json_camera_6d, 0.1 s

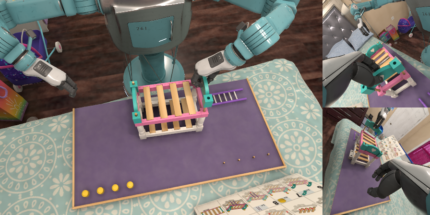R -320 -60 727, 3 45 89, 90 37 -21, 32, tips 15 23 124, 24 70 125, 7 70 126. L 139 -85 703, 2 43 90, 98 -17 5, 7, tips 15 -35 125, 25 -56 126, 6 -57 125. Base. Camera 876, -3 -45 -89
{"right": {"position": [-0.320, -0.060, 0.727], "rotation": [0.427, -0.815, 0.392, 0.904, 0.371, -0.214], "gripper": 0.032, "thumb": [0.015, 0.023, 0.124], "index": [0.024, 0.070, 0.125], "middle": [0.007, 0.070, 0.126]}, "left": {"position": [0.139, -0.085, 0.703], "rotation": [-0.177, -0.887, 0.426, 0.984, -0.170, 0.054], "gripper": 0.007, "thumb": [0.015, -0.035, 0.125], "index": [0.025, -0.056, 0.126], "middle": [0.006, -0.057, 0.125]}, "base": [0.000, 0.000, 0.000]}

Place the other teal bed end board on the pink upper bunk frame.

{"right": {"position": [-0.320, -0.060, 0.726], "rotation": [0.427, -0.815, 0.393, 0.904, 0.371, -0.214], "gripper": 0.032, "thumb": [0.015, 0.024, 0.124], "index": [0.024, 0.070, 0.125], "middle": [0.007, 0.070, 0.126]}, "left": {"position": [0.139, -0.082, 0.708], "rotation": [-0.185, -0.886, 0.425, 0.982, -0.178, 0.057], "gripper": 0.000, "thumb": [0.017, -0.053, 0.118], "index": [0.022, -0.046, 0.122], "middle": [0.005, -0.049, 0.121]}, "base": [0.000, 0.000, 0.000]}
